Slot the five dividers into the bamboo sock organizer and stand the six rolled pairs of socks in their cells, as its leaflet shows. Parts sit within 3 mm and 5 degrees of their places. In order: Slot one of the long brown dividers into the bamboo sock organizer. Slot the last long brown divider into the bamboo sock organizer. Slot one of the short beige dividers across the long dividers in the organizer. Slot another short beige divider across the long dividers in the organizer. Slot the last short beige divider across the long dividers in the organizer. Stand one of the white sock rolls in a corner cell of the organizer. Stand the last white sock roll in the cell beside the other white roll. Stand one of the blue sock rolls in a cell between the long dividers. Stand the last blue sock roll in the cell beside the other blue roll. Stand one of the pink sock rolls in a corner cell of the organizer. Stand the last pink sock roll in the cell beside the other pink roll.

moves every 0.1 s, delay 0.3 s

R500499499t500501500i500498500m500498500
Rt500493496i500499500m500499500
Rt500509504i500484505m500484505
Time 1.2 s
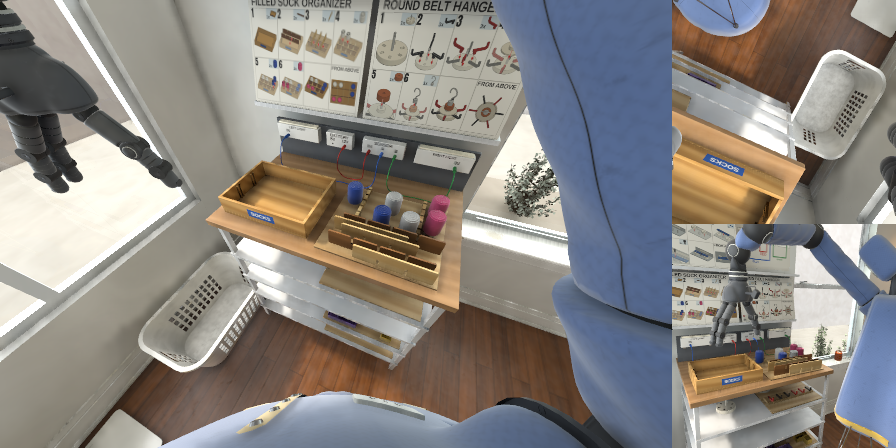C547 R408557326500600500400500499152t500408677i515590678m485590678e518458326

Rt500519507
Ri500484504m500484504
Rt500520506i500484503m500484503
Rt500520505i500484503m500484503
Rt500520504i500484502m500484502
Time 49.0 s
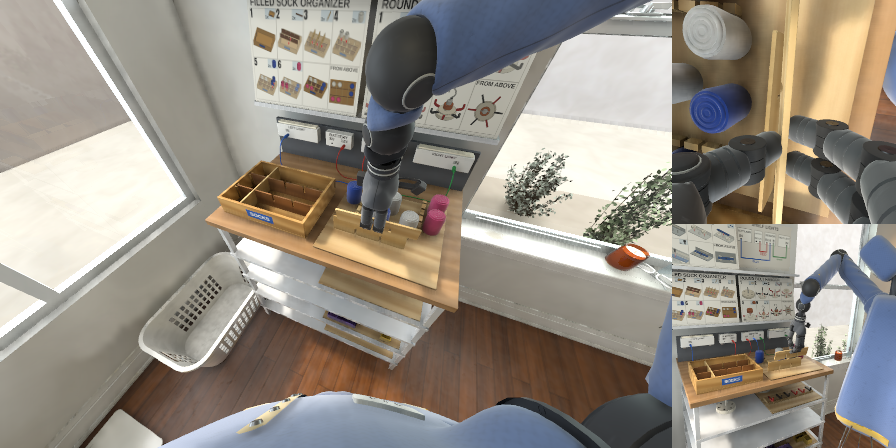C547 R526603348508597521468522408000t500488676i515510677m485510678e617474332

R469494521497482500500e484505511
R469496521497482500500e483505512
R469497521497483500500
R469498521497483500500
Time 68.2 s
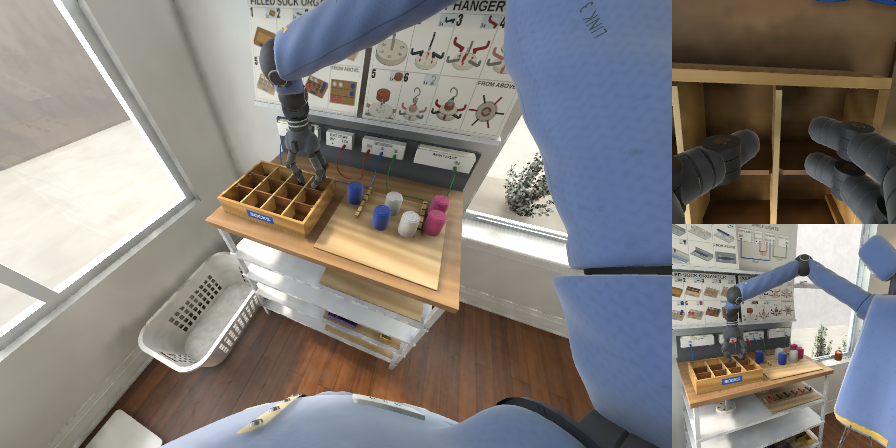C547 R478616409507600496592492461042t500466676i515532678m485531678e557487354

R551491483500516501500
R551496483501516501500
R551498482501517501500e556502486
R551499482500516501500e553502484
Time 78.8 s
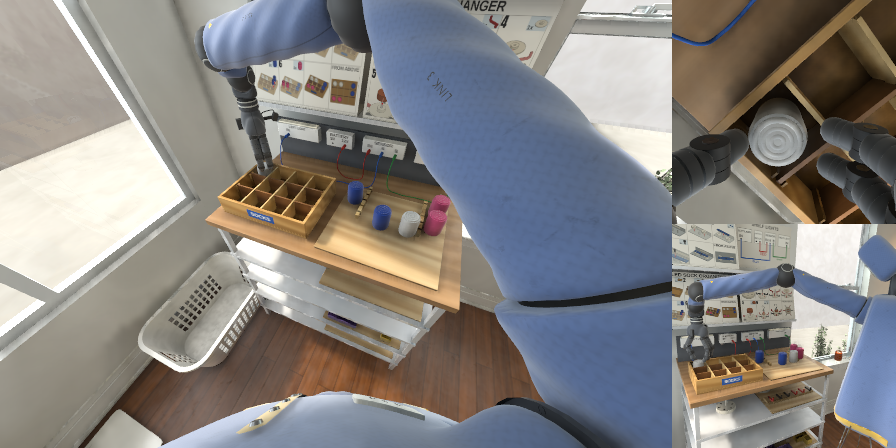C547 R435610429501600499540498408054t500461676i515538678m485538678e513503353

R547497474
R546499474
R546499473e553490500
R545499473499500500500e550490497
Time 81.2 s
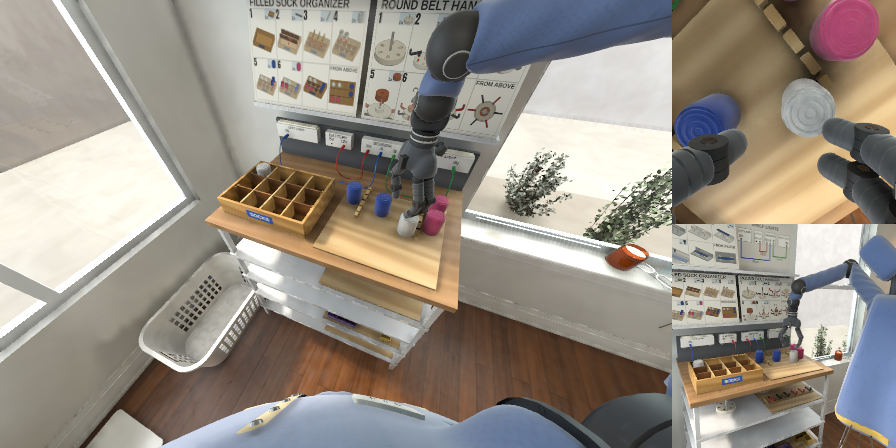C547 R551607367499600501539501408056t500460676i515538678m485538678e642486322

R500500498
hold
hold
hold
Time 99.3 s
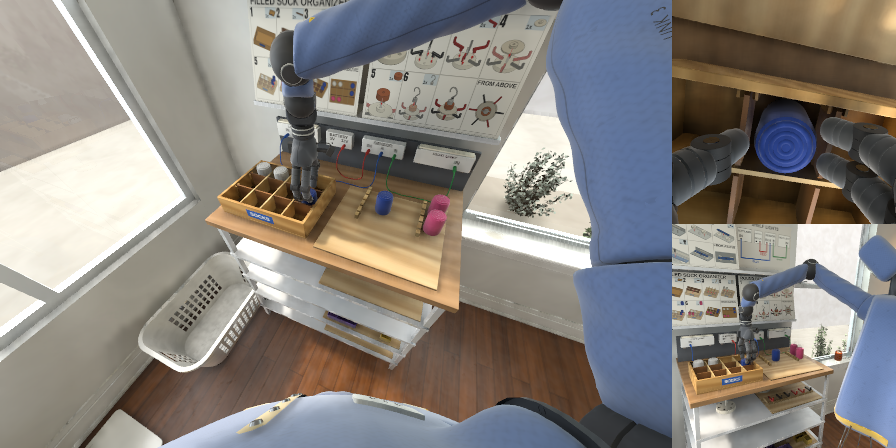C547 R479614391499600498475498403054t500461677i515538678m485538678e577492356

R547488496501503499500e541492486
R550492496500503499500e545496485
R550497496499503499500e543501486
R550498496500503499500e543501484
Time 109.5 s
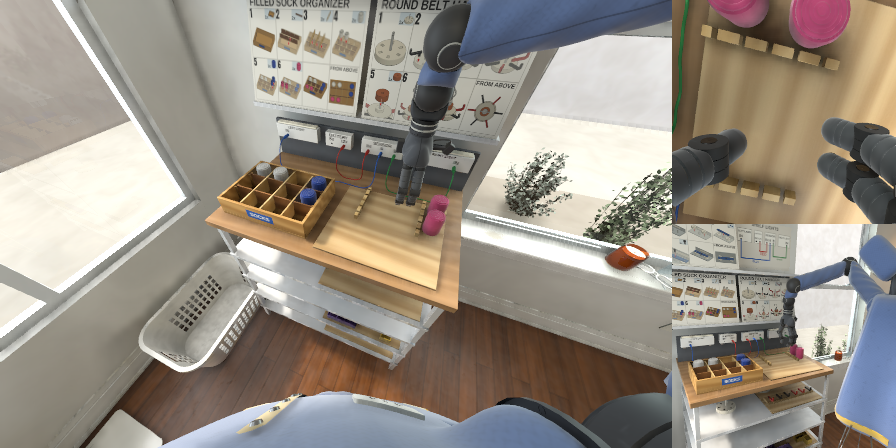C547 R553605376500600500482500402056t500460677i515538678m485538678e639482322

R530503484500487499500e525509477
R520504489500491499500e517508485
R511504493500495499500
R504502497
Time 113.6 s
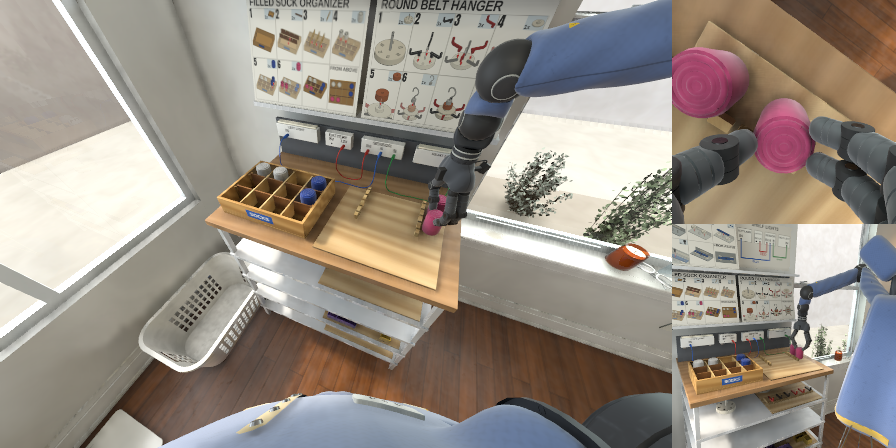C547 R575616366500600500514500401038t500468677i515529678m485529678e659491308

Re508517502
Re509519502
R499497499
R498492499i500496499
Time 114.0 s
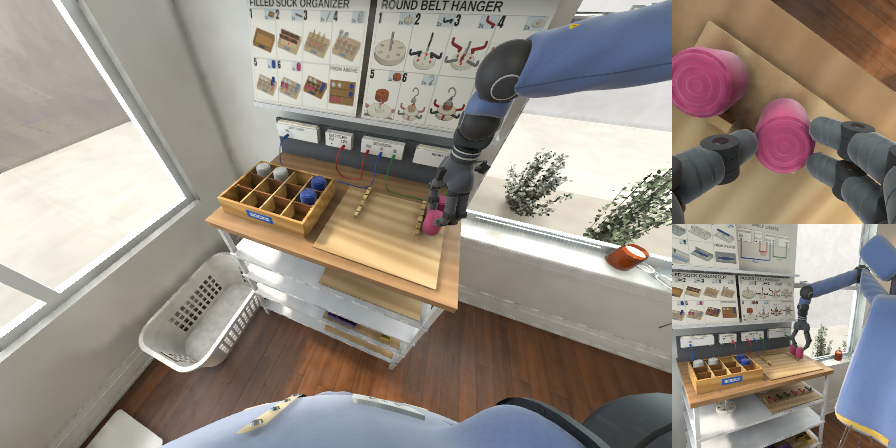C547 R575616366500600500514500401038t500468677i515529678m485529678e660493308

R497484499e499492496
R493473500500498500500e496485494
R486465502500496500500e491481497
R475463504500492499500
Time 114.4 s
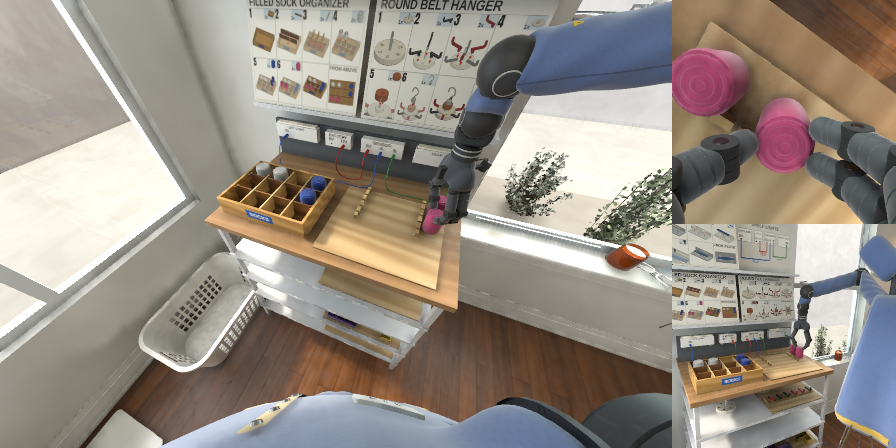C547 R575614366500600500514500401037t500468677i515528678m485529678e662497308

R463466506499488499500
R454475507499485500500e467479521
R449483509500484500500e463481524
R448491508500483500500t500505499m500496500e462486526
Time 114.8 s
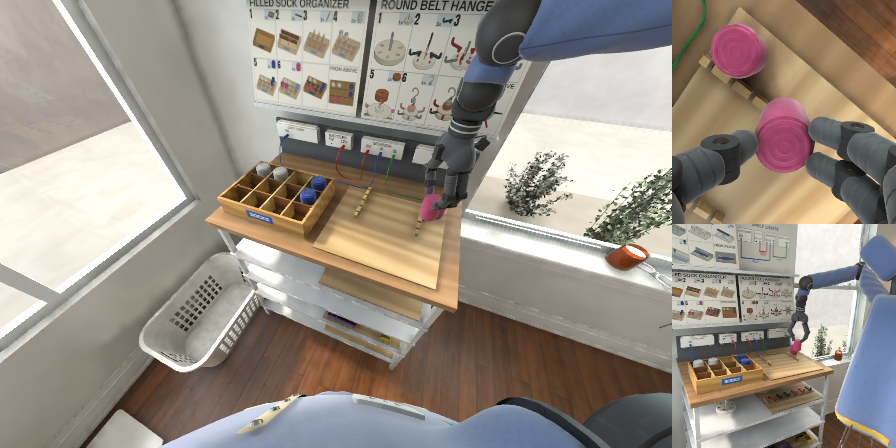C547 R567599368501600500523500403037t500469677i515528678m485528678e656488309

R446495509500483501500e460490528
R447497509500483501500i500496499e460493527
R448498509500483501500t500505499i500495499e459494526
R447499508500483501500m500495499
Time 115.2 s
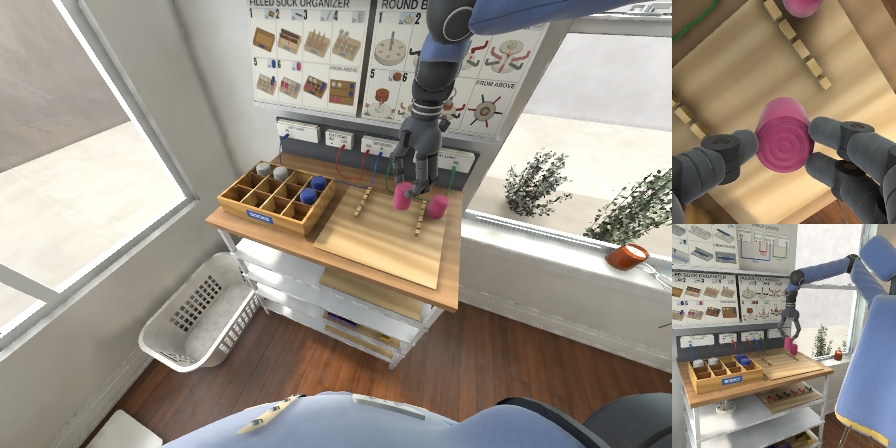C547 R546593371501600500547499412037t500469677i515528678m485528678e639478319

R447499508500483500500
R447499509500482500500t500506498e455496521
R447499509500482501500e455496518
R447498508501483501500
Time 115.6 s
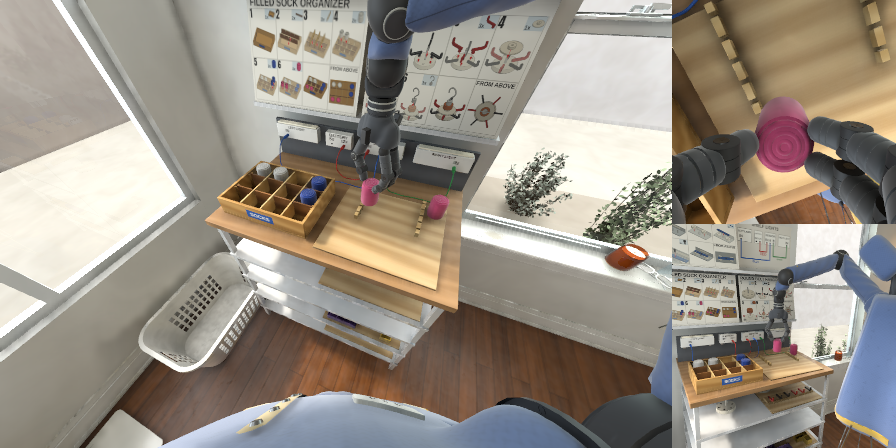C547 R523593375501600499568498427036t500469677i515527678m485528679e619474331

R447498509501483501500
R447499509500483501500
R447499509500483500500e455507516
R447499508501483500500e453506514
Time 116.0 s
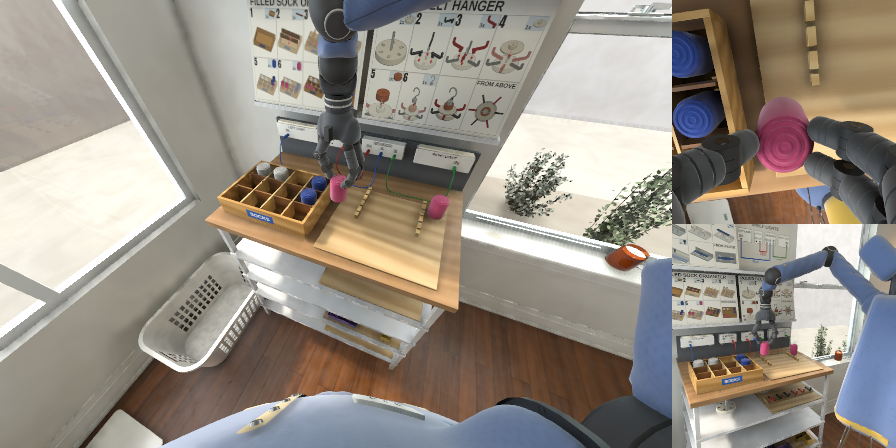C547 R500593379502600499585498448035t500469676i515527678m485528679e598472339

R446499508501482500500e451503510
R447498509501482501500e450501506
R447499508500483501500e449502503
R448499508501483500500
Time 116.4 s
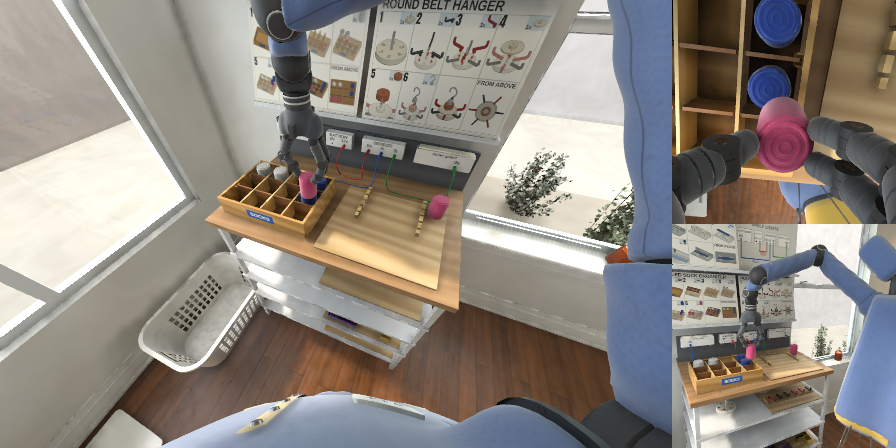C547 R477593383502600499596498472035t500469676i515527678m485528679e576473345

R447499509501483500500
R447499509501483501500
R446500509501483501500
R447501509501483500500
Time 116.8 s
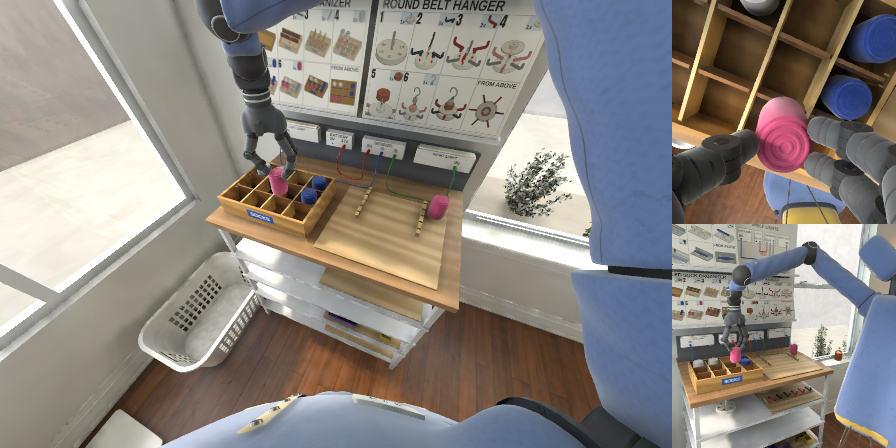C547 R454593387503600499600497498035t500469676i515527678m485527679e553472346

R450502508501483500500
R455503507501485501500
R463505506501488501500
R478507503501493501500
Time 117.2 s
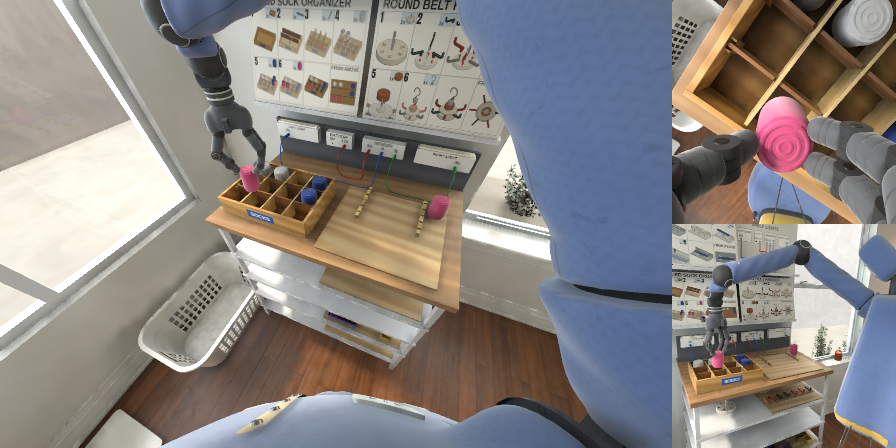C547 R431594392503600500597497524035t500470676i515527678m485527679e529475343

R489506501501496501500
Rt500505499
R501499499500500500500
hold
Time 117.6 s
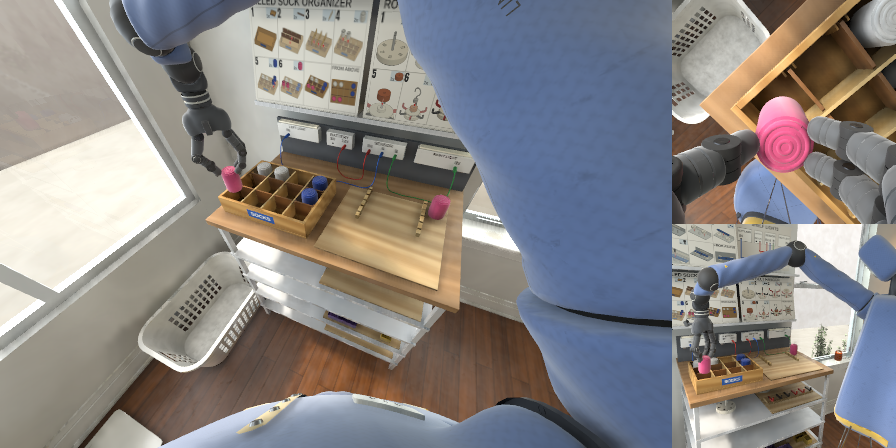C547 R418597394502600500592498539035t500470676i515527678m485527679e513479340

hold
hold
hold
R502499499
hold
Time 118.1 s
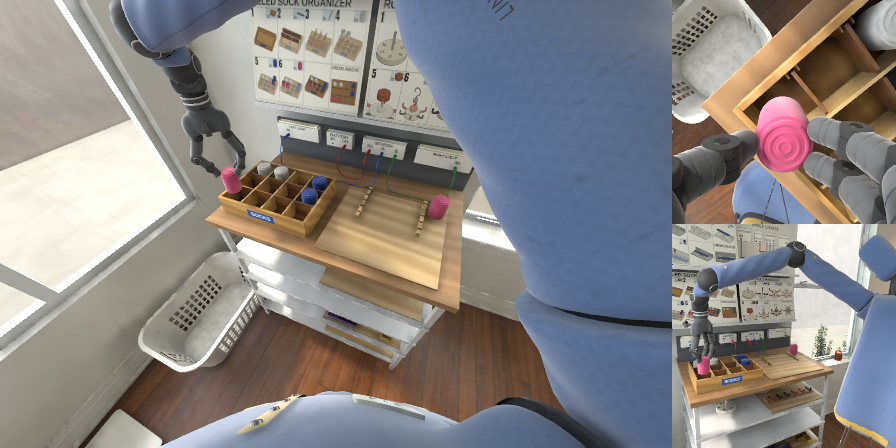C547 R417597394502600500592498540035t500469676i515527678m485527679e511479340

hold
hold
R500503499
R500509500
R501518500
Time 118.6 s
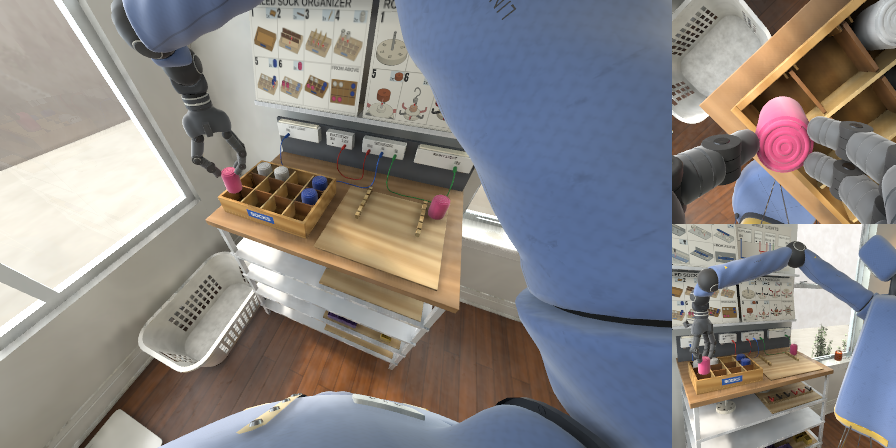C547 R418597394502600500592498540035t500469676i515527678m485527679e512479340

R501523500
R500525500
R500524499
R500518498
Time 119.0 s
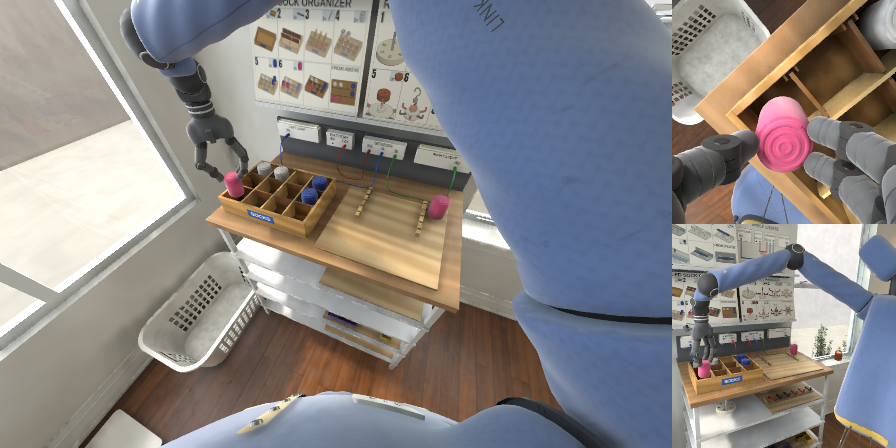C547 R418603395502600500592498540035t500469676i515527678m485527679e511482342

R500512498
R500508499
R501506499
R501504499
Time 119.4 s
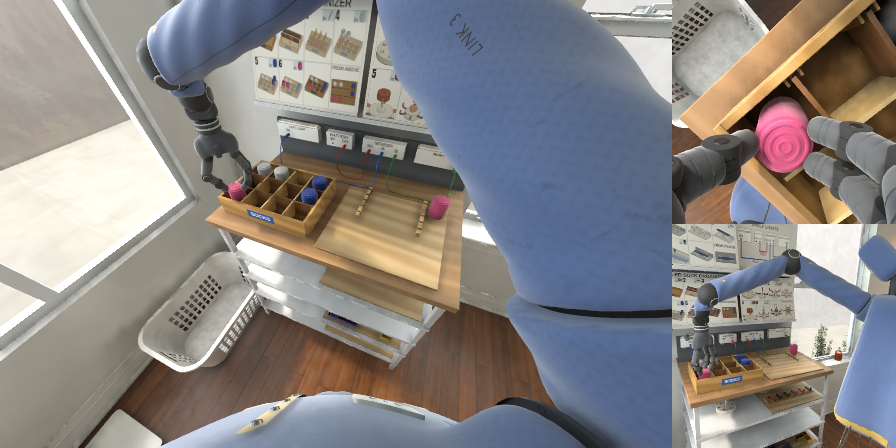C547 R418613394502600500592498540035t500469676i515527678m485527679e511488345

hold
hold
hold
R500499499t500503499i500498499m500498499
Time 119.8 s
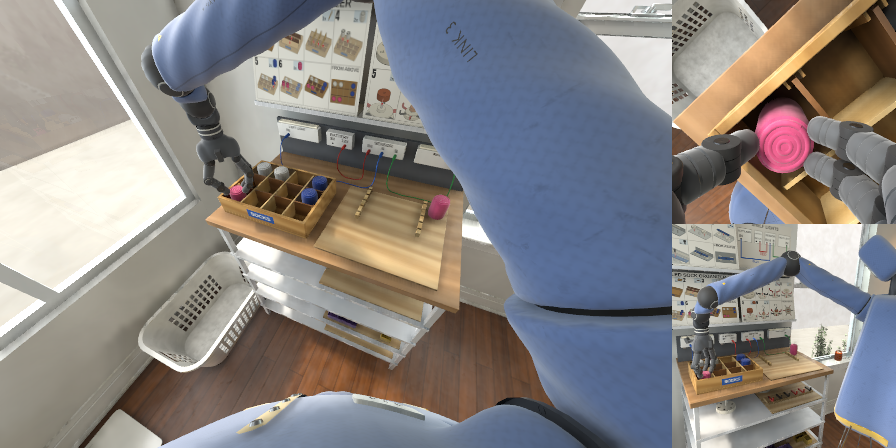C547 R418616395502600500592498540035t500469676i515527678m485527678e511489346

R500498499t500499500i500499500m500500501
Rt500498500i500502500m500502500
Rt500497500i500503500m500503500
Rt500496500i500504500m500504500
Rt500495500i500506500m500507500
Rt500497500
Rt500499500
R500497499t500497500i500505500m500504499
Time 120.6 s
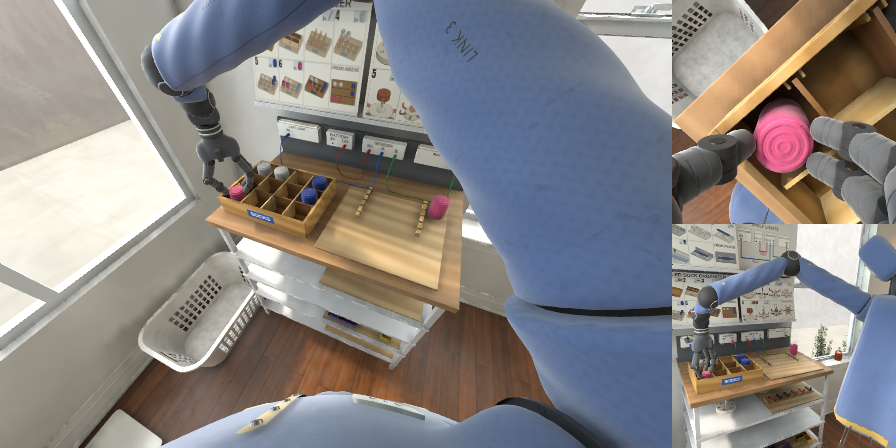C547 R418616395502600500592498540042t500466677i515530678m485530679e511489346

R501492499
R504486498
R514480498
R526478497
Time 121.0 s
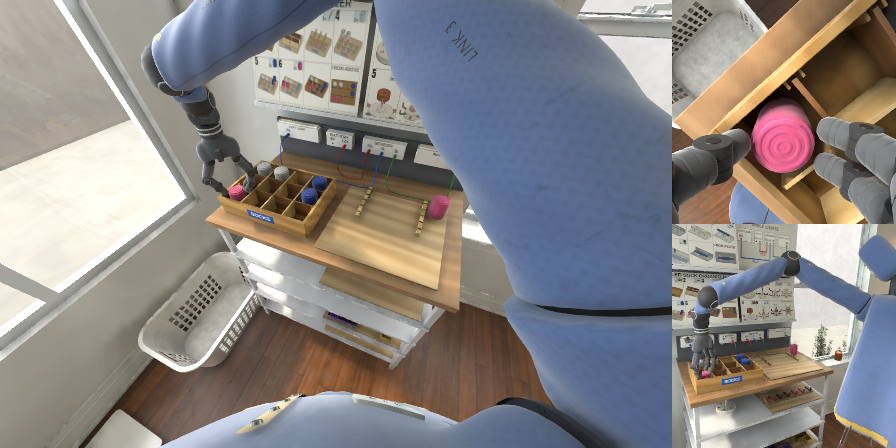C547 R418615395502600500592498540051t500462677i515535678m485536678e511489346

R539483496
R548489496
R553495496e548486504
R554498495
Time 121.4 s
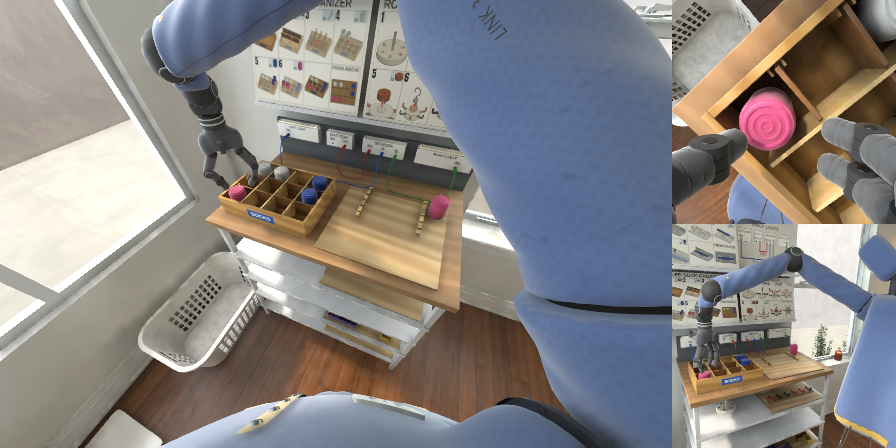C547 R424608394502600501592498540055t500460677i515538678m485538678e518483345

R552499494
R552498495
R553499495
R552499495
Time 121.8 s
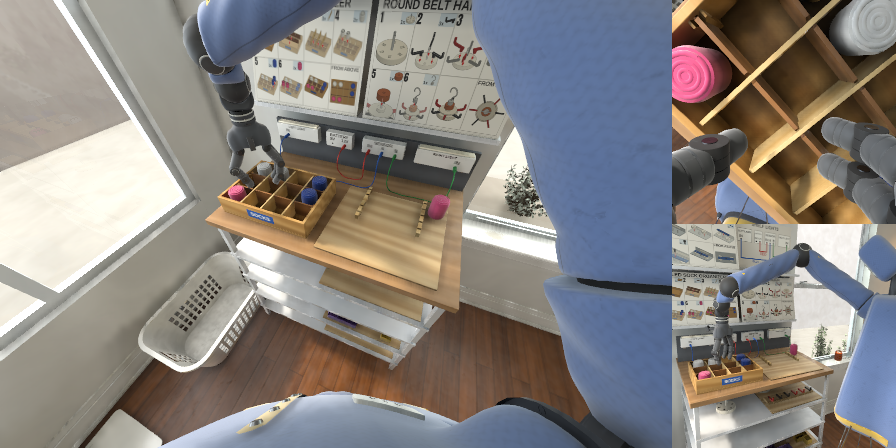C547 R446606393502600501592498540055t500460677i515538678m485538678e538476347

R553499495499501500500
R552499496e545494494
R552499495
R550499495
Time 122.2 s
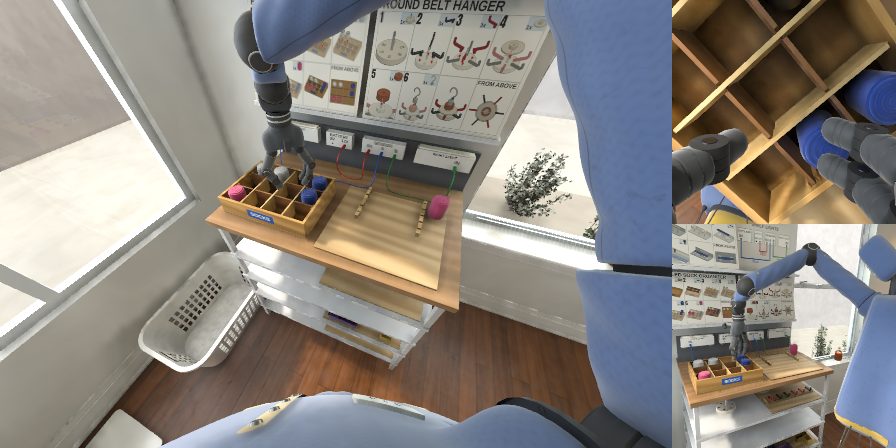C547 R469606391501600501592498540055t500460677i515538678m485538678e560473346

R551499495
R551499495
R553499495e543498486
R551499495500500500500e549509490
